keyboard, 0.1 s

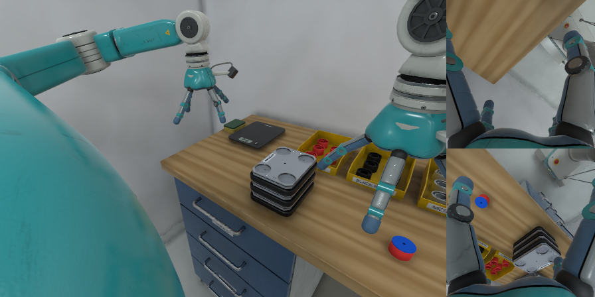R 218 218 237, 0 100 0, -74 0 68, 126, tips 0 -77 121, 97 0 108, 0 88 114, -99 0 106. L -68 213 576, 0 100 0, 73 0 -68, 126, tips 0 73 123, 96 0 109, 0 -73 123, -93 0 111. Camera 438, -3 50 87, 100 6 0

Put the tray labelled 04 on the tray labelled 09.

L> a4 r1 w2 x1
